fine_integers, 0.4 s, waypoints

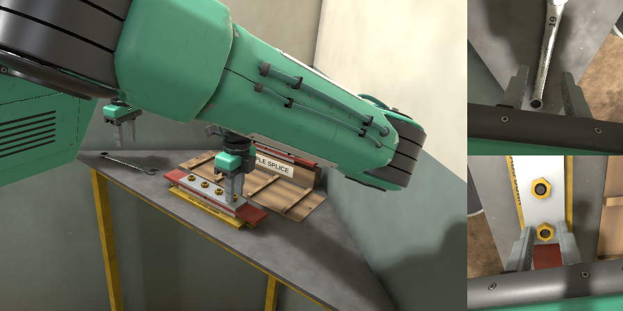R 522 -72 916, 0 -1 -100, 100 8 -1, 29. L 507 343 933, 0 0 -100, -98 -20 0, 40. Base. Camera -83 -532 1403, 71 55 -45, 63 -78 4
52160,-7208,91556,21309,23075,-126,2933,50685,34348,93313,24376,-19803,-17,4035,0,0,0

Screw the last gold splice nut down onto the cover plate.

52088,-7242,91577,8398,30269,-84,2933,50680,34356,93316,24379,-19805,-19,4035,4,-13,0
